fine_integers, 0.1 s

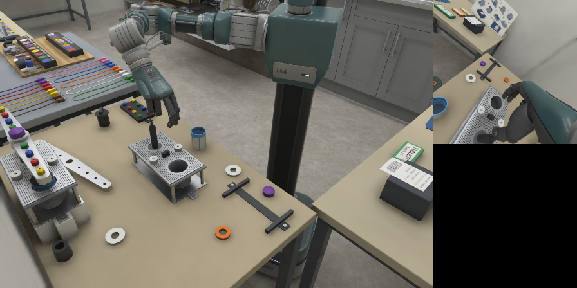R 443 -258 994, 0 0 -100, 41 91 0, 62, tips 15 8 124, 24 85 125, 6 85 126, -10 40 66, -21 39 59. Base. Camera 1062 175 1458, -73 -33 -60, -40 91 -1
44329,-25787,99427,-6656,-30685,41,6185,1540,842,12433,2358,8545,12548,617,8510,12557,-995,3987,6587,-2147,3945,5926,0,0,0

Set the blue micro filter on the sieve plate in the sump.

41805,-25211,99769,-4079,-31036,22,6181,1525,857,12431,2355,8485,12495,615,8554,12559,-1008,3988,6540,-2124,3942,5914,0,-1,3
